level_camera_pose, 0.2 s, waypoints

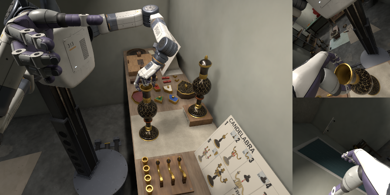R -104 82 260, 96 -2 -29, -29 0 -96, 96, tips 15 -12 123, 21 106 124, 4 106 125, -13 107 122, -28 104 102. L -24 528 765, 0 100 -1, 95 0 32, 60, tips 16 -10 125, 24 -85 126, 6 -85 125, -10 -43 56, -22 -42 51. Base. Camera 884, -3 62 79, 100 5 0
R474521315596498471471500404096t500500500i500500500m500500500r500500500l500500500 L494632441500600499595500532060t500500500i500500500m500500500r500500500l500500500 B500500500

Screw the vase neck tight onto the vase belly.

L494632441500600500599500483045t499485499i500506500m500509499l501501501
